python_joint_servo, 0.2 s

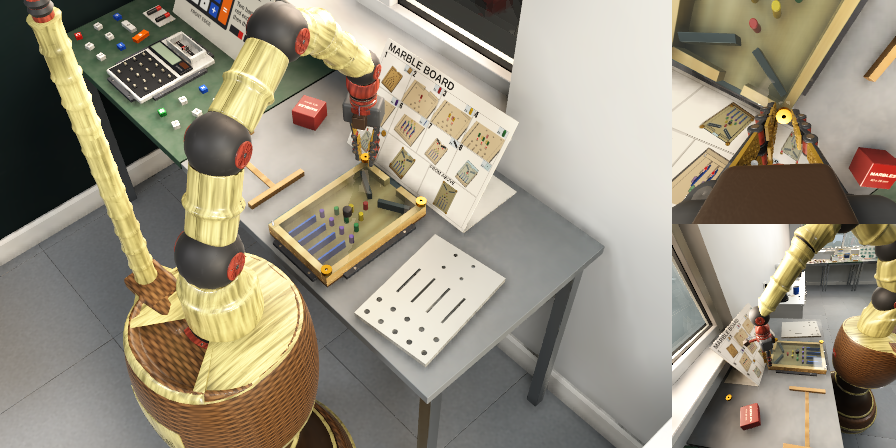R joints -16 23 34 84 0 39 168, 605 162 67, 1 0 -100, -47 88 0, 23. Torso joints 162. Camera -386 -840 1499, 42 48 -77, 71 -70 -5
arm.servo_j([-0.274, 0.394, 0.588, 1.466, -0.001, 0.682, 2.925])
arm.gripper.move(0.023)
torso.move(0.162)

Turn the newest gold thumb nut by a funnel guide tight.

arm.servo_j([-0.275, 0.396, 0.587, 1.465, -0.002, 0.683, 2.917])
arm.gripper.move(0.034)
